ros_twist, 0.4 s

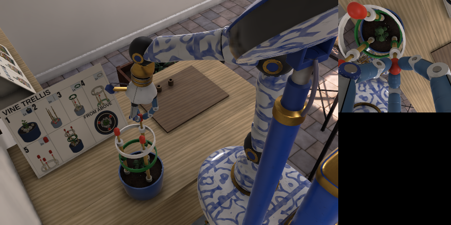R 365 232 335, 8 12 -99, 48 -88 -7, 11, tips 0 -13 145, 12 7 145, -12 6 145. Base. Camera -258 543 1101, 56 -38 -74, -60 -80 -5

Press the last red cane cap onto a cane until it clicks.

twist: {linear: {x: 0.001, y: -0.002, z: -0.041}, angular: {x: -0.02, y: 0.02, z: 0.02}}
gripper: {position: 0.012}
thumb: {thumb_x: 0.000, thumb_y: 0.000, thumb_z: 0.000}
index: {index_x: 0.000, index_y: 0.000, index_z: 0.000}
middle: {middle_x: 0.000, middle_y: 0.000, middle_z: 0.000}
cmd_vel: {linear: {x: 0.000, y: 0.000}, angular: {z: 0.000}}
